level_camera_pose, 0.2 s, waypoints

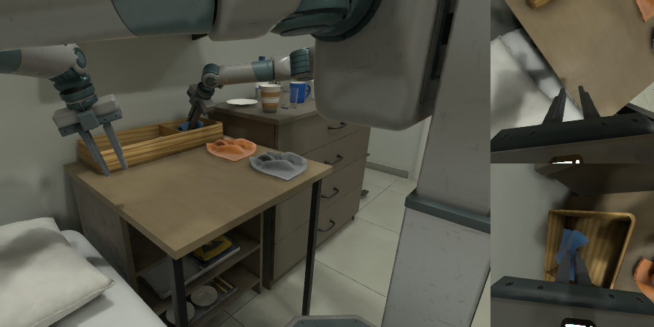R -236 322 1285, -43 80 41, 58 60 -56, 9. L -321 283 697, 18 97 18, 91 -24 34, 32. Base. Camera 1160, 0 37 93, 100 1 0
R441581571457580541558560444009 L420571424518597518591476534032 B500500500

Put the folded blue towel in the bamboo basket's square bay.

R445588567462585536561552441008 L420571424518597519591476535032
